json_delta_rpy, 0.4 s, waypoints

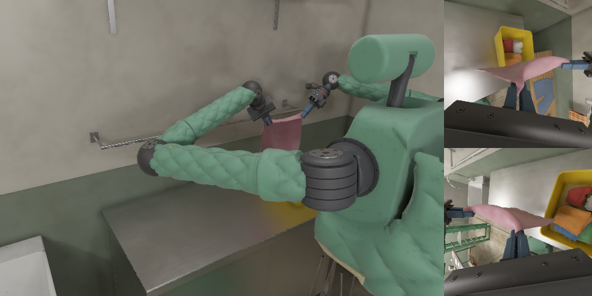R 647 -410 466, 21 61 -76, 30 -79 -54, 3. L 674 -194 466, 5 -64 -77, -48 -69 54, 7. Base. Camera -270 881 948, 70 -59 -40, -64 -77 3

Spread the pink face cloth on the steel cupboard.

{"right": {"position": {"x": 24.6, "y": 64.5, "z": -3.8}, "rotation": {"roll": -0.3, "pitch": 1.1, "yaw": 0.0}, "grip": 0.00}, "left": {"position": {"x": 25.7, "y": 64.3, "z": -5.0}, "rotation": {"roll": -0.3, "pitch": 0.4, "yaw": -0.3}, "grip": 0.05}, "base": {"forward": 0.0, "left": 0.1, "turn_left": 0.0}}
